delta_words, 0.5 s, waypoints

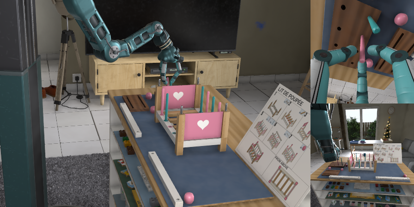R 83 663 1999, 0 100 1, -100 0 -8, 24, tips 0 -21 152, 18 10 153, -18 10 153. Base. Camera 795, 1 36 93, 100 -4 0

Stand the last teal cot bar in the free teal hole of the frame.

R right 0 close 20t500511498i491494497m511494497 B500500500
